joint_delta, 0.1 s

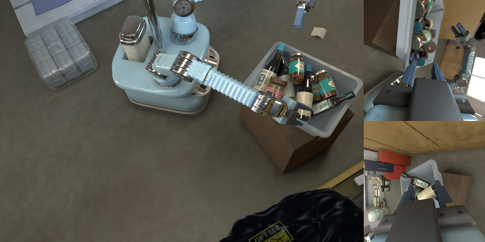R joints 17 29 0 62 20 47 0, 716 -389 557, 71 28 -64, -28 -72 -63, 54. L joints 17 52 45 50 7 81 0, 643 68 553, -5 -87 -49, -19 -47 86, 42. Torso joints 23. Camera 559 -1060 1738, -22 41 -89, 96 27 -11

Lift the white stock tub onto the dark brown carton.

done
